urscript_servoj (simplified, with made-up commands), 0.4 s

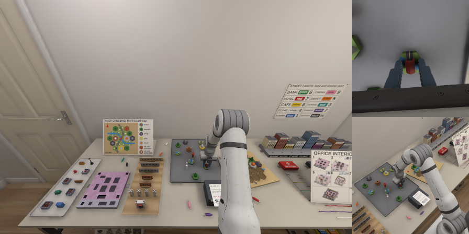R joints 8 44 104 0 32 -6, 591 -76 30, 0 0 -100, -3 -100 0, 28. Torso joints 493. Base. Camera 14 150 770, 87 0 -50, 0 -100 0
servoj([0.1413, 0.7655, 1.8087, -0.0009, 0.5645, -0.1079])
rq_move(189)
set_torso([0.493])
set_base([0.000, 0.000, 0.0000])

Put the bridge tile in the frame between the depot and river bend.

servoj([0.1415, 0.7652, 1.8108, -0.0010, 0.5630, -0.1081])
rq_move(254)
set_base([0.000, 0.000, -0.0003])
